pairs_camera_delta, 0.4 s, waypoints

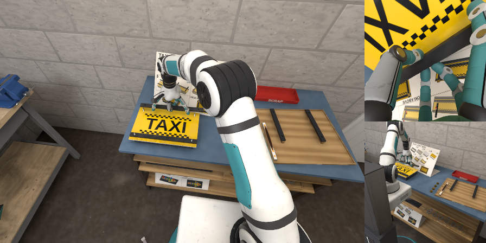R -55 -77 913, 1 60 80, 15 -79 59, 20, tips 0 -18 147, 89 -29 145, 11 14 146, -10 15 145, -88 -29 145. Base. Head 8 53. Camera 796, 0 -60 -80

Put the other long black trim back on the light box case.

position x=-17 y=+6 z=+10 rotation rx=+0.4 ry=-0.5 rz=+0.0 grip=-15 thumb thumb_x=+0 thumb_y=+18 thumb_z=-10 index index_x=+1 index_y=+0 index_z=+0 middle middle_x=-4 middle_y=-14 middle_z=-7 ring ring_x=+3 ring_y=-13 ring_z=-6 little little_x=+0 little_y=+0 little_z=+0 | base forward=+0 left=+0 turn_left=+0.0 | head pan=-0.1 tilt=+0.0
